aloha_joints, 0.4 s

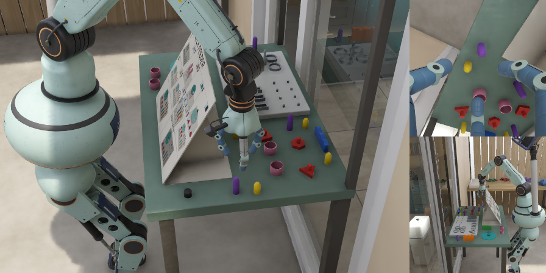R joints 40 34 93 6 48 -131, 399 -346 137, -1 0 -100, 5 100 0, 61, tips 0 -43 147, 31 18 147, -31 18 147. Torso joints 284. Base. Camera 219 -1295 978, 7 77 -63, 99 -12 -3
[0.698, 0.591, 1.629, 0.104, 0.831, -2.283, 0.43, 0.000, -0.043, 0.147, 0.031, 0.018, 0.147, -0.031, 0.018, 0.147, 0.284, 0.000, 0.000, 0.000]

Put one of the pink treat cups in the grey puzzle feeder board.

[0.551, 0.718, 1.476, 0.090, 0.837, -2.105, 0.21, 0.000, -0.029, 0.145, 0.020, 0.011, 0.143, -0.020, 0.011, 0.143, 0.284, 0.000, 0.000, 0.000]
